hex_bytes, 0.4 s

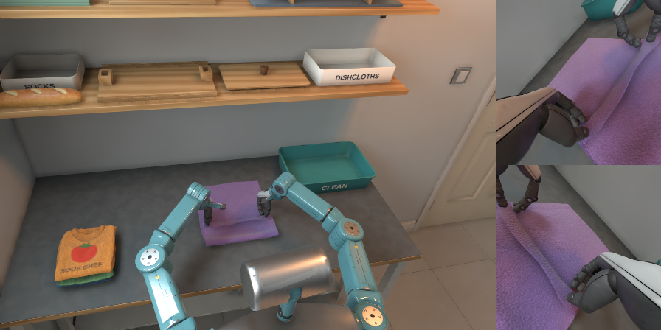R 143 1125 1037, 4 98 -20, -46 20 87, 10, tips 15 35 123, 22 58 126, 5 61 125. L -83 1125 980, 5 98 -20, -2 -20 -98, 10, tips 15 -36 124, 21 -59 126, 4 -62 125. Base. Camera 1950, 4 64 77, 100 -7 0

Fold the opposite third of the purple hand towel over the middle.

8017FC7EE7EF7ED8038E88027C87FC7EB8347F07EF84F7F87FF8067EA8127F87FF8E48038468008027A57F67FF7CB801800800800
